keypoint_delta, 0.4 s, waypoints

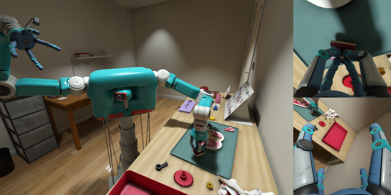R -403 -9 531, 77 53 -36, -49 12 -87, 126, tips 0 -73 123, 72 0 123, 0 72 123, -72 0 123. L 256 511 590, 0 100 1, 98 0 -18, 8, tips 0 11 123, 12 0 123, 0 -10 123, -10 0 123. Base. Camera 570, -1 33 94, 100 4 0

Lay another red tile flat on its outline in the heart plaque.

R500500501501500497499500499 L530490550486500490514500510t500496498i495500498m500506497r506500497 B500500500
